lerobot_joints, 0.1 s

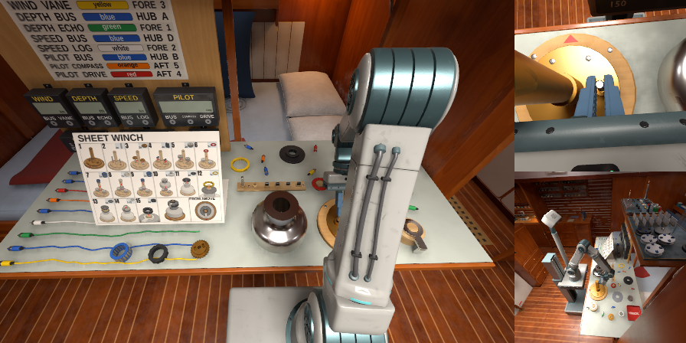R joints 4 25 -12 117 -5 73 -14, 354 -111 87, -58 -1 -81, -1 100 0, 9. Torso joints 556. Base. Head -1 47. Camera 3 149 647, 68 -1 -73, -1 -100 0
{"j1.pos": 4.2, "j2.pos": 24.5, "j3.pos": -12.3, "j4.pos": 117.2, "j5.pos": -5.2, "j6.pos": 73.1, "j7.pos": -14.4, "grip.pos": 8, "t1.pos": 556.0, "forward.pos": 0.0, "left.pos": 0.0, "turn_left.pos": 0.0, "pan.pos": -0.8, "tilt.pos": 47.2}

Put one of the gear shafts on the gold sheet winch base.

{"j1.pos": 4.2, "j2.pos": 24.7, "j3.pos": -12.3, "j4.pos": 117.3, "j5.pos": -5.2, "j6.pos": 72.8, "j7.pos": -14.4, "grip.pos": 0, "t1.pos": 556.0, "forward.pos": -0.1, "left.pos": 0.0, "turn_left.pos": 0.0, "pan.pos": -0.8, "tilt.pos": 47.2}
